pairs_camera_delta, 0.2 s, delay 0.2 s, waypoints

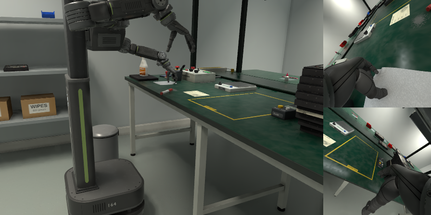R 75 -238 1058, -1 96 27, 99 -3 16, 81, tips 13 -10 103, 18 89 104, 3 90 105, -11 90 102, -24 88 86. L 80 -198 1934, -2 97 26, -93 -11 35, 29, tips 13 -11 105, 13 -68 106, 5 -37 62, -8 -34 56, -18 -33 50. Camera 1088, 1 -96 -27

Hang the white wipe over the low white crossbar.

R: position x=-1 y=+0 z=+0 rotation rx=+0.2 ry=+0.0 rz=-0.1 | L: position x=+0 y=+9 z=+2 rotation rx=+0.2 ry=-0.1 rz=-0.1 grip=-16 thumb thumb_x=+0 thumb_y=-5 thumb_z=+0 index index_x=+0 index_y=+6 index_z=+0 middle middle_x=+0 middle_y=+0 middle_z=+0 ring ring_x=+0 ring_y=+0 ring_z=+0 little little_x=+0 little_y=+0 little_z=+0
